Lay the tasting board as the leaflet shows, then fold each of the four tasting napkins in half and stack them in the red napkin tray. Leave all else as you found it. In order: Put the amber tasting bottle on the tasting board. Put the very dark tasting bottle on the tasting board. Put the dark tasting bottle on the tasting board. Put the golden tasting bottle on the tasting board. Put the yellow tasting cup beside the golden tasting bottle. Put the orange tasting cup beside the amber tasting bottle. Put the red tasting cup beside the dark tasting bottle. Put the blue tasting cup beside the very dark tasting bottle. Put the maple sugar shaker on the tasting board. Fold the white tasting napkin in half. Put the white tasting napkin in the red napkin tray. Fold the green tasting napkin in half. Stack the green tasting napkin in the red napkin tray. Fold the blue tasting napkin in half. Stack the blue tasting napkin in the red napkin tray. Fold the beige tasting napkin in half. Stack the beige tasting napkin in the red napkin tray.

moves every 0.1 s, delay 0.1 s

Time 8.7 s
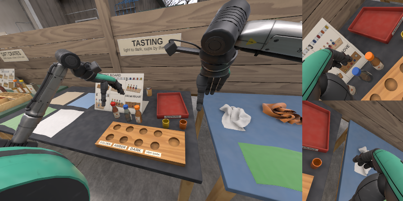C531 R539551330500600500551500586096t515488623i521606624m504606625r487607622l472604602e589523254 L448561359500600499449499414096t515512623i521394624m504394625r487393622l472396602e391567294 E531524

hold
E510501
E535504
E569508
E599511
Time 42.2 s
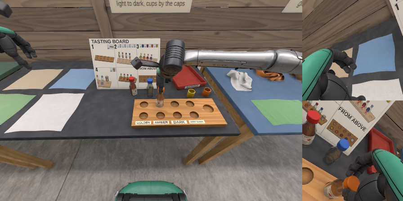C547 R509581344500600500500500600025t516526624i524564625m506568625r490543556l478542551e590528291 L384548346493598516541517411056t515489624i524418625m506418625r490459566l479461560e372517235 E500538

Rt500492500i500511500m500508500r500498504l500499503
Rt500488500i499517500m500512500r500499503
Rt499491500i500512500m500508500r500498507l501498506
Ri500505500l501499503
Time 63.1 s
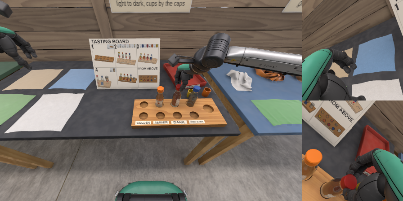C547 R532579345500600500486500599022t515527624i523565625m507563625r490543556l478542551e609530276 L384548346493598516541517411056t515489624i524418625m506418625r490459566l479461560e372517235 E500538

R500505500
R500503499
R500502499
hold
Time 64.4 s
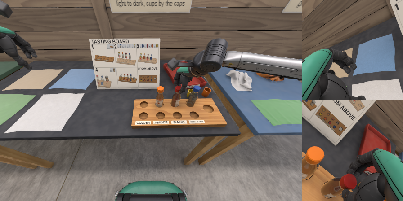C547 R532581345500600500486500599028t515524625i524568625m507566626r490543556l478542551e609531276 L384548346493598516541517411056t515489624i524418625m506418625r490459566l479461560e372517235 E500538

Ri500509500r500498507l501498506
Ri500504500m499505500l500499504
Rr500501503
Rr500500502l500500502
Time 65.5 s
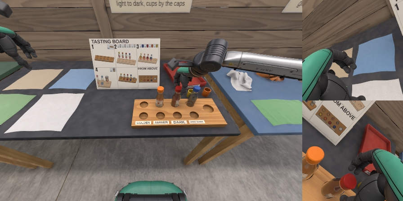C547 R532581345500600500486500599051t515514624i524579625m506579626r490540566l479539559e609531276 L384548346493598516541517411056t515489624i524418625m506418625r490459566l479461560e372517235 E500538

R500478500
R500472500
R500476500
R500488499
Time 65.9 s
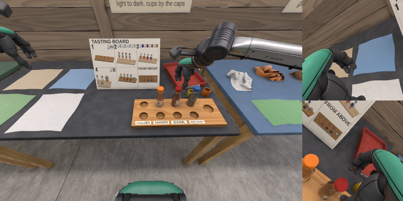C547 R532571345500600500486500599051t515514624i524579625m506579626r490540566l479539559e609528276 L384548346493598516541517411056t515489624i524418625m506418625r490459566l479461560e372517235 E500538

hold
hold
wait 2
R500499500 L500499499
R500495500e500499499 L500494499e500495500
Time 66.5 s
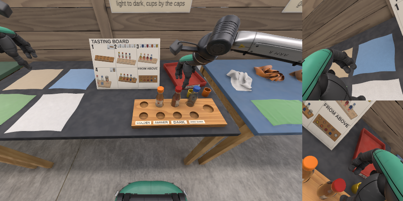C547 R532570345500600500486500599051t515514624i524579625m506579626r490540566l479539559e608527275 L384548346493598516542517411056t515489624i524418625m506418625r490459566l479461560e372517235 E500538

R500487499e499496499 L500487499e501486499
R500479499e498491498 L500479498e502475497
R500475498e498488497 L501475498e503470497
R500472499501500500500e497485497 L500471499501500500500e503467497
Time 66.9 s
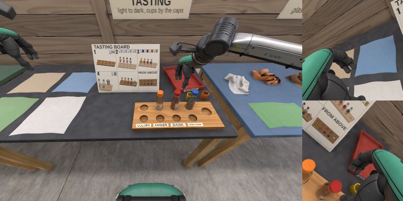C545 R532569347500600500486500599051t515514624i524579625m506579626r490540566l479539559e608532278 L384547348493598516542517411056t515489624i524418625m506418625r490459566l479461560e372518237 E500538

R500475500e497485497 L500475500e503469498
R500477501e497483497 L500477500e503469498
R500479500e497482497 L500479501e503470499
R500479500e498482497 L500478501e503471499
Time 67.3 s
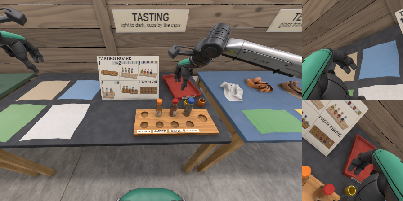C543 R532569352500600501486499599051t515514624i524579625m506579626r490540566l479539559e607536281 L384547352493598517542518411056t515489624i524418625m506418625r490459566l479461560e374515240 E500538

R500480500e497483498 L500479500e503473500
R500481500e498485498 L500481500e502475500
R500481500e497485498 L500481500e502475500
R500484501499500500500e498485498 L500484501e502475501
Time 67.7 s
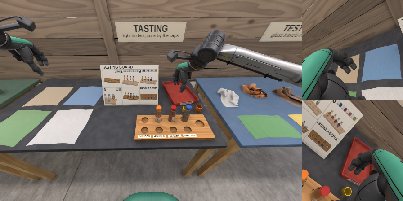C541 R532571355500600501486499599051t515514624i524579625m506579626r490540566l479539559e606538284 L384549356493598516542518411056t515489624i524418625m506418625r490459566l479461560e375513243 E500538

R500490501e498489498 L500490501499500500500e501480501
Re499498499
R500500500
hold
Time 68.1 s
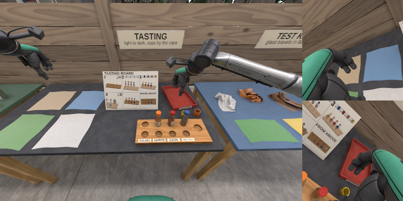C540 R532574358500600500486500599051t515514624i524579625m506579626r490540566l479539559e605541285 L384552358493599515542517411056t515489624i524418625m506418625r490459566l479461560e375512246 E500538

hold
hold
R500498499 L501498499
R500494499e500497499 L501493499e500495499
R500486499e499492499 L500486499e501487499
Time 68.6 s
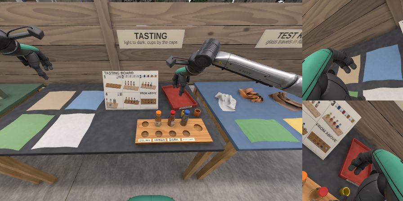C540 R532574357500600500486500599051t515514624i524579625m506579626r490540566l479539559e605541285 L384552358493599515542517411056t515489624i524418625m506418625r490459566l479461560e375512246 E500538

R500479500e498485498 L500479499e501479499
R500475500e498480498 L500475499e502474499
R500472500e498477498 L500471500e502472499
R500474499e499478498 L500474500e502474499
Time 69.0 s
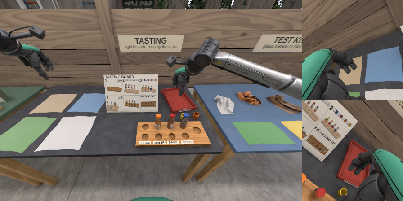C540 R532573359500600500486500599051t515514624i524579625m506579626r490540566l479539559e604543286 L384551360493599516542517411056t515489624i524418625m506418625r490459566l479461560e376511247 E500538

R500478500e499480498 L500479500e501476499
R500480500e499481498 L500480500e501477499
R500481501e499481498 L500480501e501477500
R500480500e499481499 L500480501e501478500
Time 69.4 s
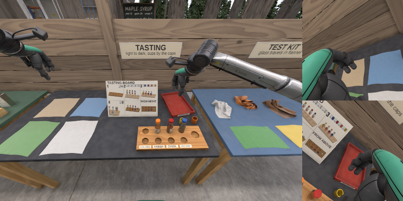C539 R532572361500600500486500599051t515514624i524579625m506579626r490540566l479539559e603543288 L384550361493599516542517411056t515489624i524418625m506418625r490459566l479461560e377510248 E500538

R500481500e500481499 L500481500e500479500
R500481500e500481499 L500482500e500479500
R500484500e500483499 L500484500e500480500
R500491500e500489499 L500490500e499486500
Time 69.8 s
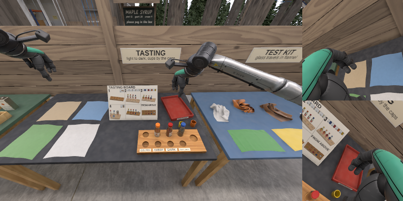C538 R532573362500600500486500599051t515514624i524579625m506579626r490540566l479539559e603544288 L384551363493599516542517411056t515489624i524418625m506418625r490459566l479461560e377510250 E500538

hold
hold
hold
hold
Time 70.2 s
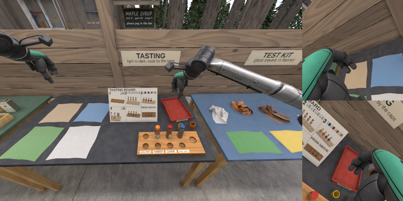C538 R532576362500600500486500599051t515514624i524579625m506579626r490540566l479539559e603546288 L384554363493599515542517411056t515489624i524418625m506418625r490459566l479461560e377511250 E500538

hold
B500500499
B499502495
B499504488
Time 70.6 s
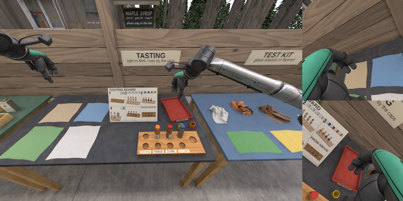C538 R532575362500600500486500599051t515514624i524579625m506579626r490540566l479539559e603546288 L384553363493599516542517411056t515489624i524418625m506418625r490459566l479461560e377511250 E500538

B498506481
B497508474
B496510467
B496512461
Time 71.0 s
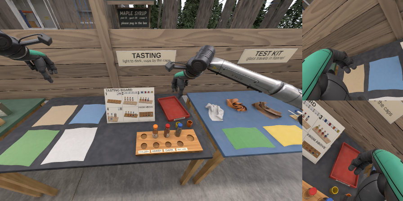C538 R532575362500600500486500599051t515514624i524579625m506579626r490540566l479539559e603546288 L384553363493599515542517411056t515489624i524418625m506418625r490459566l479461560e377511250 E500538

B496514455
R500499500 B495516449
B495517443
B494519438
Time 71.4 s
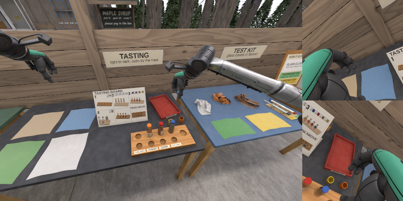C538 R532575362500600500486500599051t515514624i524579625m506579626r490540566l479539559e602546288 L384553363493599516542517411056t515489624i524418625m506418625r490459566l479461560e376511250 E500538

B494521434
B493522430
B493523426
B493524422
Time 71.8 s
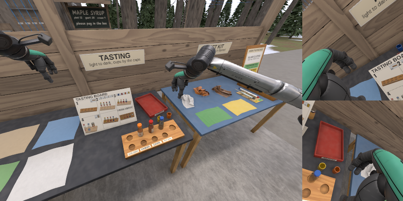C538 R532575362500600500486500599051t515514624i524579625m506579626r490540566l479539559e603546288 L384553363493599515542517411056t515489624i524418625m506418625r490459566l479461560e377511250 E500538

B493525419
B493526417
B493527416
B493527415
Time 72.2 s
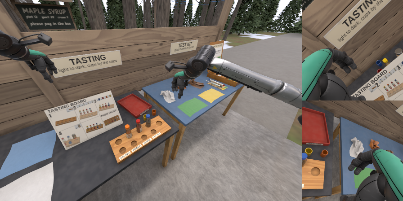C538 R532575362500600500486500599051t515514624i524579625m506579626r490540566l479539559e603546288 L384553363493599515542517411056t515489624i524418625m506418625r490459566l479461560e377511250 E500538

B492527414
B492527414
B493526414
B493526416
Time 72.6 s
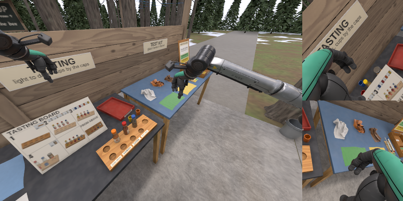C538 R532575362500600500486500599051t515514624i524579625m506579626r490540566l479539559e603546288 L384553363493599515542517411056t515489624i524418625m506418625r490459566l479461560e377511250 E500538

B492526418
B493525420
B493524422
B493523426
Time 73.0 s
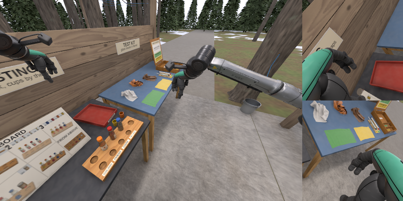C538 R532575362500600500486500599051t515514624i524579625m506579626r490540566l479539559e603546288 L384553363493599515542517411056t515489624i524418625m506418625r490459566l479461560e377511250 E500538

B493522430
B494520434
B495519439
B495517444
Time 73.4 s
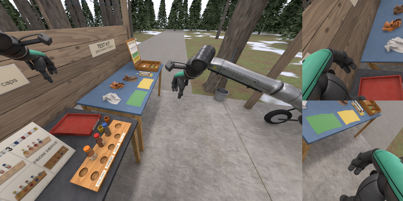C538 R532575362500600500486500599051t515514624i524579625m506579626r490540566l479539559e603546288 L384553363493599515542517411056t515489624i524418625m506418625r490459566l479461560e377511250 E500538

B495516450
B495514456
B496512462
B497509468
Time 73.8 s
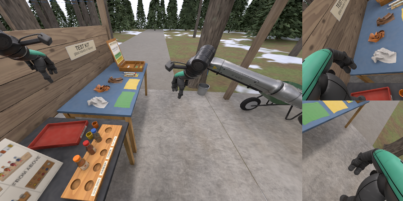C538 R532575362500600500486500599051t515514624i524579625m506579626r490540566l479539559e603546288 L384553363493599515542517411056t515489624i524418625m506418625r490459566l479461560e377511250 E500538

B498508474
B498506481
B499503488
hold
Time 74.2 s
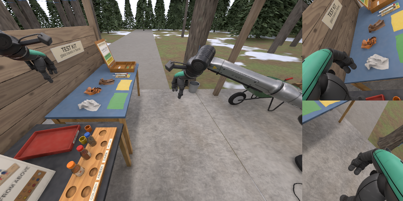C538 R532575362500600500486500599051t515514624i524579625m506579626r490540566l479539559e603546288 L384553363493599515542517411056t515489624i524418625m506418625r490459566l479461560e377511250 E500538

hold
hold
E509501
E532504
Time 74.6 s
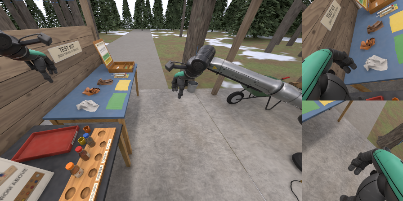C538 R532575362500600500486500599051t515514624i524579625m506579626r490540566l479539559e603546288 L384553363493599516542517411056t515489624i524418625m506418625r490459566l479461560e377511250 E500538

E565510
E598515
E620519
E626520
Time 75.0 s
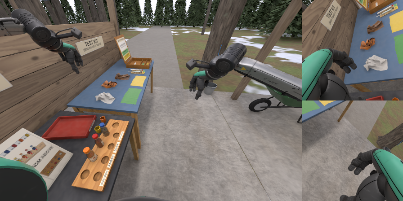C540 R559575352500600500508500600051t515514624i524579625m506579626r490540566l479539559e612545264 L415553384497599517522517404056t515489624i524418625m506418625r490459566l479461560e384510276 E512540

E613518
E584513
hold
hold
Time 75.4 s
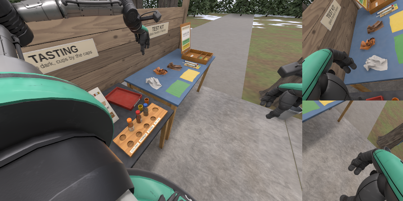C544 R608573309500600500554500584051t515514624i524579625m506579626r490540566l479539559e614544207 L496551406505599516473517405056t515489624i524418625m506418625r490459566l479461560e417509325 E541544

hold
hold
hold
hold
hold
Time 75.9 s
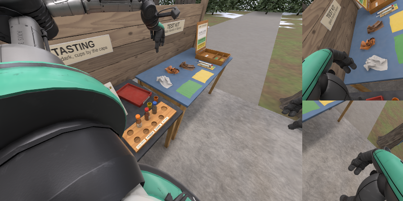C545 R614573300500600500560500580051t515514624i524579625m506579626r490540566l479539559e611544198 L509551406506599516466517407056t515489624i524418625m506418625r490459566l479461560e425509331 E545545

hold
B500501499
B500503499
B500504500
B500506500
B500507500
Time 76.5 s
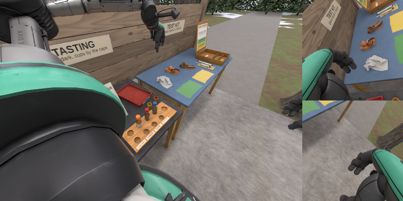C545 R614573300500600500560500580051t515514624i524579625m506579626r490540566l479539559e611544198 L509551406506599516466517407056t515489624i524418625m506418625r490459566l479461560e425509331 E545545

B500508500
B500509500
B500510500
B500510500
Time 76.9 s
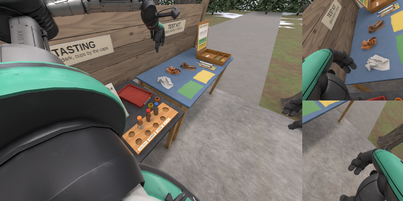C545 R614573300500600500560500580051t515514624i524579625m506579626r490540566l479539559e612544198 L509551406506599516466517407056t515489624i524418625m506418625r490459566l479461560e425509331 E545545

B500510500
B500511500
B500510500
B500510500
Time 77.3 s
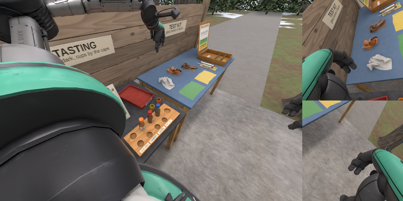C545 R614573300500600500560500580051t515514624i524579625m506579626r490540566l479539559e612544198 L509551406506599516466517407056t515489624i524418625m506418625r490459566l479461560e425509330 E545545

B500509500
B500508500
B500507500
B500506500
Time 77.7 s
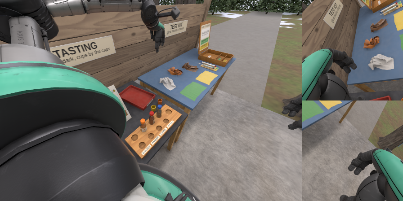C545 R614573300500600500560500580051t515514624i524579625m506579626r490540566l479539559e612544198 L509551406506599516466517407056t515489624i524418625m506418625r490459566l479461560e425509330 E545545

B500504500
hold
B500501500
hold
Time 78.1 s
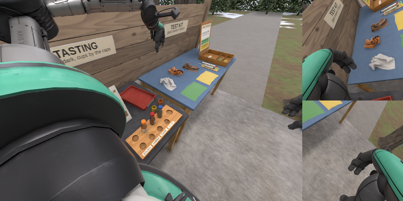C545 R614573300500600500560500580051t515514624i524579625m506579626r490540566l479539559e612544198 L509551406506599516466517407056t515489624i524418625m506418625r490459566l479461560e425509331 E545545

hold
hold
hold
hold
hold
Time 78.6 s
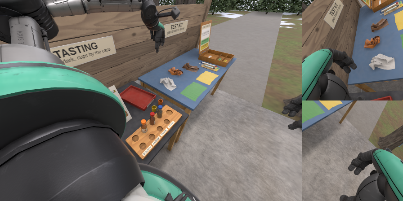C545 R614573300500600500560500580051t515514624i524579625m506579626r490540566l479539559e612544198 L509551406506599516466517407056t515489624i524418625m506418625r490459566l479461560e425509331 E545545

hold
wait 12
L491500500499497500500t500498500i500501500m500501500
L480501500498493501500t500492499i500504500m500504499r500500499l500500499
L468503500497490501500t500498500i500501500m500501500r500501500l501500500
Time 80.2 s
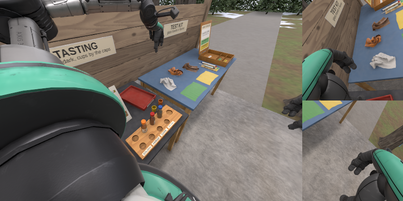C545 R614573300500600500560500580051t515514624i524579625m506579626r490540566l479539559e611544198 L507551406505599515469516406054t515487624i524418625m506418625r490459566l479461560e424509331 E545545

L461503499497488501500t500492500i500505500m500505500r500500499l500500499
L458505499497486501500t500502500i500501500m501500500r500500501l500500501
L459506499496486501500t500502500
L466506499496489501500i500498500
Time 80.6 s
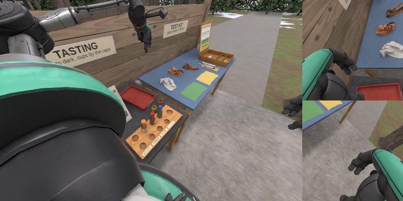C545 R614573300500600500560500580051t515514624i524579625m506579626r490540566l479539559e612544198 L491553406502599512487512402046t515483624i524422625m506422625r490460566l478461559e416518329 E545545

L474505499497491501500i500499500e491524498
L478504499498492501500e492501493
L474505499498491501500
L466507498497489501500
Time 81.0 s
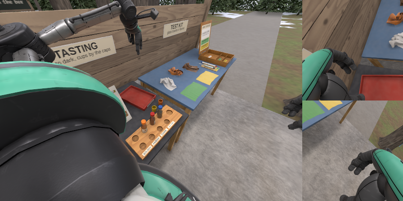C545 R614573300500600500560500580051t515514624i524579625m506579626r490540566l479539559e611544198 L479555405501600508500508400049t515485624i524421625m507420625r490460567l478461560e412527327 E545545

L460508497497487500500
L459509497497486500500
L460510498497486500500
L461511499497487499500
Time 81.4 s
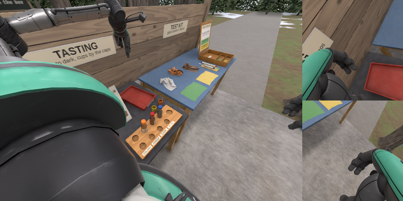C545 R614573300500600500560500580051t515514624i524579625m506579626r490540566l479539559e612544198 L463559404500600504519504402049t515485624i524421625m507420625r490460567l478461560e407517319 E545545

L462511499497487499500
L462512498497486500500
L462512497498486500500
L462512497498487500500
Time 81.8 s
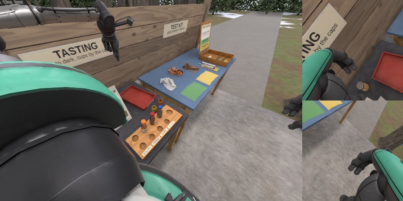C545 R614573300500600500560500580051t515514624i524579625m506579626r490540566l479539559e611544198 L446564403501600500538499408049t515485624i524421625m507420625r490460567l478461560e404512312 E545545

L462512497498487499500
L462512498498487499500
L462513497498487499500
L463514497498487499500
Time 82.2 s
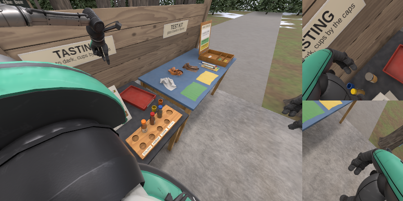C545 R614573300500600500560500580051t515514624i524579625m506579626r490540566l479539559e612544198 L430569402502600497555496417049t515485624i524421625m507420625r490460567l478461560e402510308 E545545

L463514497498487499500
L463515497499487499500
L467515497499488500500
L474513497499490500500
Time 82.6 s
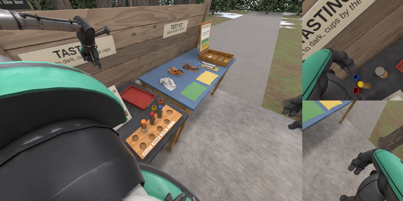C545 R614573300500600500560500580051t515514624i524579625m506579626r490540566l479539559e611544198 L414576401505600496570493429049t515485624i524421625m507420625r490460567l478461560e401509305 E545545

L484509498499494500500
L493503499
hold
hold
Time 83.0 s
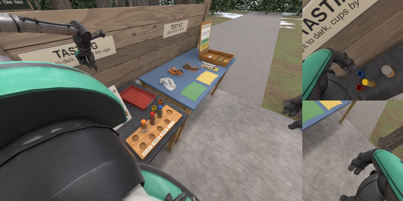C545 R614573300500600500560500580051t515514624i524579625m506579626r490540566l479539559e612544198 L408579400506600495575493435049t515485624i524421625m507420625r490460567l478461560e401509305 E545545

hold
L500500500
L495503500500498500500
L486510499500494500500
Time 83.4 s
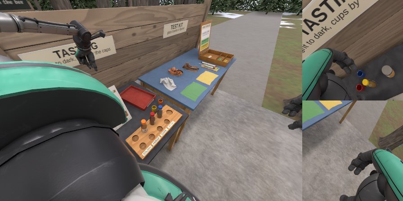C545 R614573300500600500560500580051t515514624i524579625m506579626r490540566l479539559e612544198 L408579400505600495575493435049t515485624i524421625m507420625r490460567l478461560e401509305 E545545

L476517499500490499500
L467524498499487498500
L465528498499486498500
L467530498499487499500
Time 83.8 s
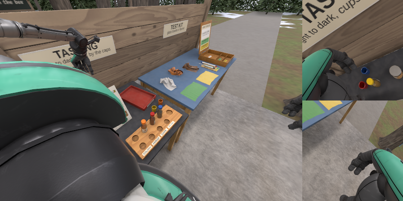C545 R614573300500600500560500580051t515514624i524579625m506579626r490540566l479539559e611544198 L397587400508600495585491447050t515485624i524421625m507420625r490460567l478461560e400511307 E545545

L473530498500489500500
L481530499500491500500
L487531499500493500500
L491532499500495500500
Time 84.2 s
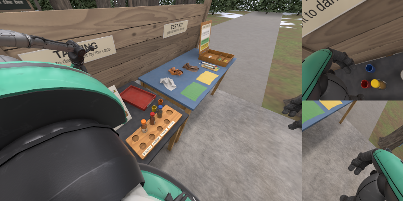C545 R614573300500600500560500580051t515514624i524579625m506579626r490540566l479539559e612544198 L387600399510599496591489461050t515485624i524421625m507420625r490460567l478461560e401516311 E545545

L493533500500496501500
L493533500500497501500
L494534500500497500500
L496535500501497500500
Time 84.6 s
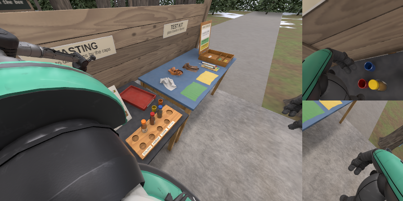C545 R614573300500600500560500580051t515514624i524579625m506579626r490540566l479539559e612544198 L383614399510599496594490466050t515485624i524421625m507420625r490460567l478461560e403522316 E545545

L497536500
L497536500500498501500
L498532500
L500526500
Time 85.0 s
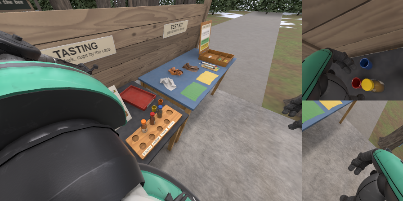C545 R614573300500600500560500580051t515514624i524579625m506579626r490540566l479539559e612544198 L382630399510599497595490469050t515485624i524421625m507420625r490460567l478461560e405530322 E545545

L500517499
L500507500
L500501500
hold
